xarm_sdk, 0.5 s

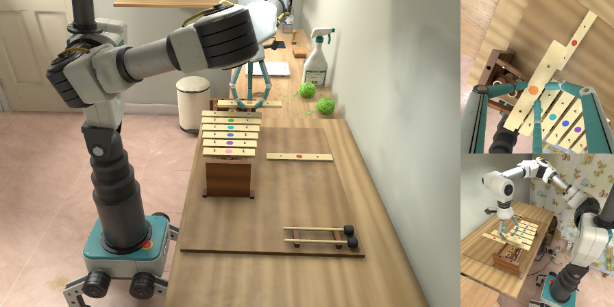R 466 41 179, 1 -1 -100, -1 -100 1, 37, tips 0 -28 199, 19 12 199, -20 12 199. Base. Camera 433 -977 699, -2 82 -57, 100 3 0
arm.set_servo_cartesian([465.8, 40.7, 178.5, 179.7, -0.6, -0.3])
arm.set_gripper_position(179)
arm.move_thumb(0.0, -28.3, 199.0)
arm.move_index(19.5, 12.2, 198.6)
arm.move_middle(-20.0, 11.9, 198.7)
base.move(0.0, 0.0, 0.0)

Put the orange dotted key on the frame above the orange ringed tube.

arm.set_servo_cartesian([410.4, 78.3, 164.7, 180.0, -0.4, -0.3])
arm.set_gripper_position(106)
arm.move_thumb(0.0, -19.3, 197.2)
arm.move_index(18.5, 5.4, 197.3)
arm.move_middle(-19.1, 5.8, 197.4)
base.move(-0.1, 0.1, 0.0)
